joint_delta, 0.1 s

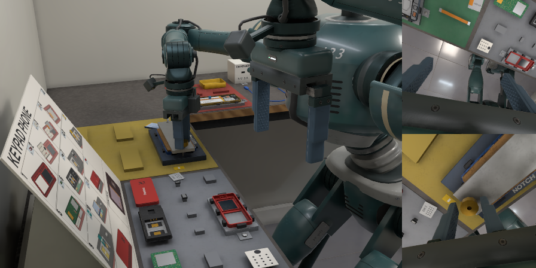R joints 91 66 -88 136 -87 91 -68, 316 -226 54, 0 1 -100, -67 -74 -1, 36. L joints 137 59 -107 110 121 -104 52, 366 267 247, 0 0 -100, 0 -100 0, 110. Torso joints 273. Base. Camera 699 734 475, -38 -85 -37, -91 42 -3

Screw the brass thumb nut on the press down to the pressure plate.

R488497515498501509211500
